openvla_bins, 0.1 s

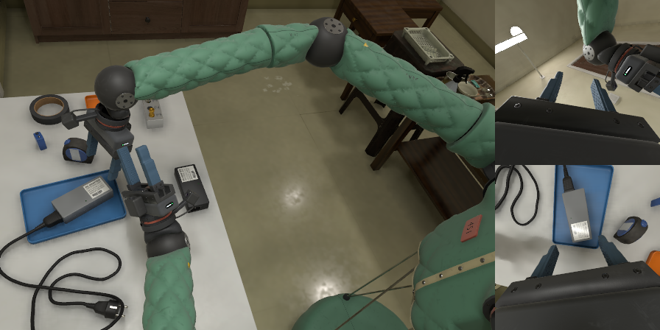R -335 -5 870, -38 70 60, -70 -65 32, 76. L -217 -22 714, -26 -92 -29, -75 1 66, 54. Camera 872, 19 -59 -78

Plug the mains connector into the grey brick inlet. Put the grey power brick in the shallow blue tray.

130 125 125 128 128 128 175 128 128 128 128 128 128 125
